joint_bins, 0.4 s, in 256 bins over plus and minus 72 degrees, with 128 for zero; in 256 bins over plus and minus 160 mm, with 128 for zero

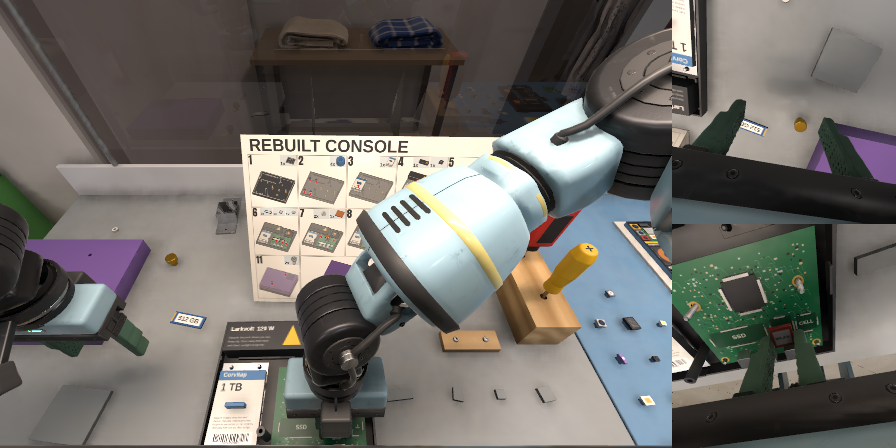R joints 124 3 -120 122 -76 53 105, 235 1 41, -26 0 -96, 1 -100 0, 21. L joints 108 77 -94 140 85 -87 64, 315 309 112, 0 0 -100, -1 100 0, 78. Torso joints 457. Base. Head 0 47. Camera 162 0 522, 68 0 -74, 0 -100 0

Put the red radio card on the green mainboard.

126 127 126 127 126 127 127 84 128 128 128 128 128 128 128 180 128 128 128 128 128 128
